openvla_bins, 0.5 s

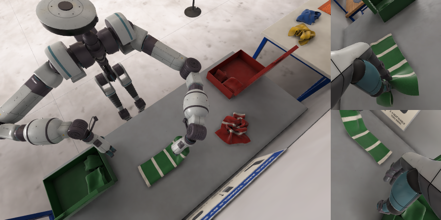R -366 240 1021, -1 36 93, 74 63 -24, 56, tips 21 20 154, 30 96 155, 6 96 154. L 95 248 1027, 16 36 92, 80 -60 9, 0, tips 19 -42 154, 31 -60 154, 4 -63 154. Base. Camera 1988, -7 -42 -90

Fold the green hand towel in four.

128 128 128 128 128 128 120 128 128 128 128 128 128 128 128 128 95 142 104 136 138 122 0 128 128 128 128 128 128 128 128 128 128 128 128
